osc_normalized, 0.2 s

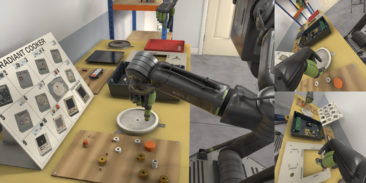R 383 -322 196, 1 1 -100, 53 85 1, 6, tips 15 32 125, 16 61 125, 6 43 74, -10 41 66, -22 39 59. L 383 324 82, 1 -1 -100, -16 99 -1, 12, tips 15 -28 124, 15 -66 126, 7 -44 74, -10 -40 66, -21 -39 60. Base. Camera 293 965 506, 16 -87 -47, -98 -18 0

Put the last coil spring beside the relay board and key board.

[-0.002, 0.002, 0.002, 0.000, 0.000, 0.000, 0.88, 0.000, 0.000, 0.000, 0.000, 0.000, 0.000, 0.000, 0.000, 0.000, 0.000, 0.000, 0.000, 0.000, 0.000, 0.000, -0.089, 0.282, -0.012, 0.000, -0.003, -0.081, 0.76, 0.000, 0.000, 0.000, 0.000, 0.000, 0.000, 0.000, 0.000, 0.000, 0.000, 0.000, 0.000, 0.000, 0.000, 0.000, 0.000, 0.000, 0.000]
